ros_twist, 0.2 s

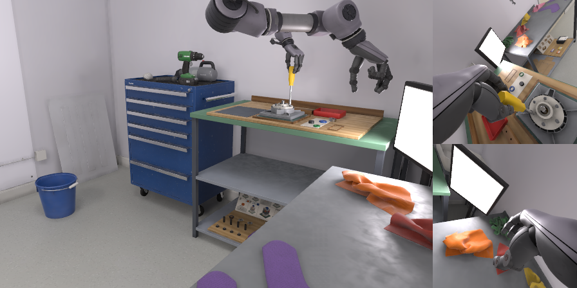R 381 -400 1120, 0 0 -100, 98 -17 0, 53, tips 15 13 124, 24 81 125, 5 81 126, -11 40 66, -27 38 59. L 471 427 1104, 2 1 -100, -41 91 0, 19, tips 15 -27 124, 22 -63 126, 5 -59 125, -12 -43 56, -28 -40 51. Base. Camera -215 -1330 1243, 15 95 -29, 99 -15 1

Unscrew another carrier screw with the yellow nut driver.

right_twist: {linear: {x: 0.000, y: 0.000, z: 0.000}, angular: {x: 0.00, y: 0.00, z: 0.00}}
right_gripper: {position: 0.053}
right_thumb: {thumb_x: 0.000, thumb_y: 0.000, thumb_z: 0.000}
right_index: {index_x: 0.000, index_y: 0.000, index_z: 0.000}
right_middle: {middle_x: 0.000, middle_y: 0.000, middle_z: 0.000}
right_ring: {ring_x: 0.000, ring_y: 0.000, ring_z: 0.000}
right_little: {little_x: 0.000, little_y: 0.000, little_z: 0.000}
left_twist: {linear: {x: 0.001, y: -0.003, z: 0.001}, angular: {x: 0.02, y: 0.00, z: 2.12}}
left_gripper: {position: 0.004}
left_thumb: {thumb_x: 0.000, thumb_y: 0.000, thumb_z: 0.000}
left_index: {index_x: 0.000, index_y: 0.000, index_z: 0.000}
left_middle: {middle_x: 0.000, middle_y: 0.000, middle_z: 0.000}
left_ring: {ring_x: 0.000, ring_y: 0.000, ring_z: 0.000}
left_little: {little_x: 0.000, little_y: 0.000, little_z: 0.000}
cmd_vel: {linear: {x: 0.000, y: 0.000}, angular: {z: 0.00}}
